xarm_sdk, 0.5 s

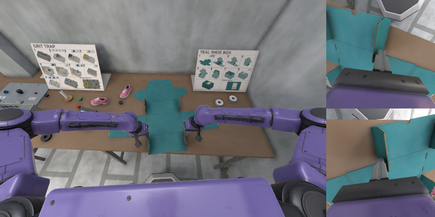R 393 -154 860, -1 27 -96, -5 96 27, 0. L 381 85 861, 2 -28 -96, -5 96 -28, 0. Base. Head -3 56. Camera 120 -4 1536, 56 -3 -83, -5 -100 0
right.set_servo_cartesian([392.6, -154.2, 860.3, 164.2, 0.2, -176.9])
right.set_gripper_position(0)
left.set_servo_cartesian([380.6, 84.6, 861.4, -163.8, 0.1, -176.8])
left.set_gripper_position(0)
base.move(0.0, 0.0, 0.0)
head.move(-2.8, 56.2)

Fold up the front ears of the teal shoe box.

right.set_servo_cartesian([390.5, -112.2, 823.2, 174.5, 0.1, -176.9])
left.set_servo_cartesian([383.0, 42.3, 824.3, -174.7, -0.1, -176.8])
